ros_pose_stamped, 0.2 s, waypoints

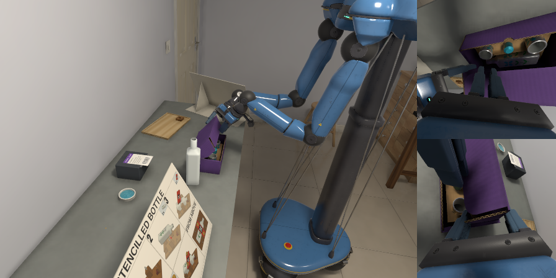R 590 -10 126, 49 64 -59, 77 -1 64, 68. L 530 51 151, 45 -21 -87, 42 91 0, 13. Base. Camera 430 1205 773, 13 -85 -51, -98 -18 5
right_pose: {position: {x: 0.5901, y: -0.0100, z: 0.1263}, orientation: {x: -0.546, y: -0.704, z: -0.453, w: 0.003}}
right_gripper: {position: 0.0682}
left_pose: {position: {x: 0.5301, y: 0.0512, z: 0.1514}, orientation: {x: 0.211, y: 0.944, z: -0.054, w: 0.250}}
left_gripper: {position: 0.0135}
base: {forward: 0.0000, left: 0.0000, turn_left: 0.000}

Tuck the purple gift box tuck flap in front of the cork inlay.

right_pose: {position: {x: 0.5883, y: -0.0104, z: 0.1241}, orientation: {x: -0.546, y: -0.710, z: -0.444, w: 0.010}}
right_gripper: {position: 0.0832}
left_pose: {position: {x: 0.5303, y: 0.0528, z: 0.1495}, orientation: {x: 0.209, y: 0.944, z: -0.054, w: 0.248}}
left_gripper: {position: 0.0137}
base: {forward: 0.0001, left: 0.0001, turn_left: 0.000}
